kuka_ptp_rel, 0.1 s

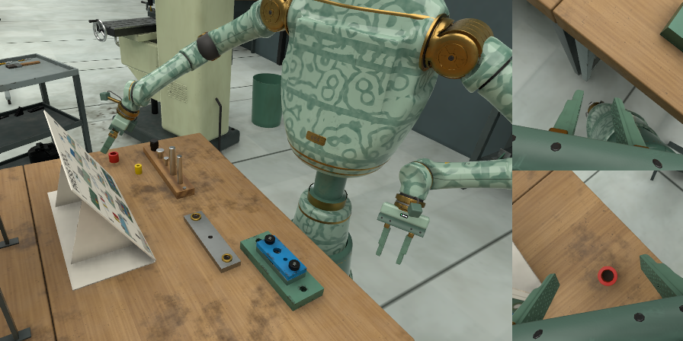R joints 0 62 -18 74 52 -52 -111, 383 -647 84, 36 -37 -85, -71 -71 1, 110. L joints -12 64 -65 132 4 -82 -61, 172 280 65, 46 9 -88, 17 -99 -1, 39. Torso joints 511. Base. Camera 935 440 699, -67 -53 -52, -66 75 8

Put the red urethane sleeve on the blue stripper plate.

R: PTP_REL {A1 0.36, A2 -1.00, A3 -0.54, A4 -1.65, A5 -0.83, A6 1.42, A7 -0.90}
R: GRIP(72.9)
L: PTP_REL {A1 0.02, A2 0.02, A3 0.00, A4 -0.02, A5 0.01, A6 0.05, A7 -0.01}
